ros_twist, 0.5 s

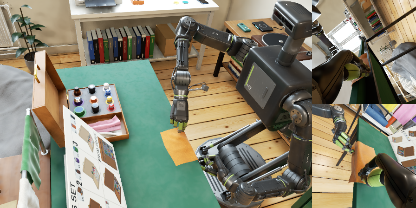R 452 26 794, 0 8 -100, 35 94 8, 0, tips 14 46 123, 24 49 125, 6 51 124, -10 43 56, -22 42 51. L 430 170 727, 86 -50 -10, 51 86 0, 0, tips 15 -42 126, 25 -50 126, 7 -51 127, -10 -43 56, -22 -42 51. Base. Camera 837 669 1635, -27 -67 -69, -95 30 8

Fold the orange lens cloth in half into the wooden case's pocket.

right_twist: {linear: {x: 0.000, y: 0.001, z: 0.017}, angular: {x: 0.00, y: 0.00, z: 0.00}}
right_gripper: {position: 0.000}
right_thumb: {thumb_x: -0.002, thumb_y: -0.036, thumb_z: 0.009}
right_index: {index_x: 0.006, index_y: 0.031, index_z: 0.007}
right_middle: {middle_x: 0.001, middle_y: 0.027, middle_z: 0.007}
right_ring: {ring_x: 0.000, ring_y: -0.004, ring_z: 0.007}
right_little: {little_x: 0.001, little_y: -0.001, little_z: 0.003}
left_twist: {linear: {x: 0.000, y: 0.000, z: 0.000}, angular: {x: 0.00, y: 0.00, z: 0.00}}
left_gripper: {position: 0.000}
left_thumb: {thumb_x: 0.000, thumb_y: 0.000, thumb_z: 0.000}
left_index: {index_x: 0.000, index_y: 0.000, index_z: 0.000}
left_middle: {middle_x: 0.000, middle_y: 0.000, middle_z: 0.000}
left_ring: {ring_x: 0.000, ring_y: 0.000, ring_z: 0.000}
left_little: {little_x: 0.000, little_y: 0.000, little_z: 0.000}
cmd_vel: {linear: {x: 0.000, y: 0.000}, angular: {z: 0.000}}
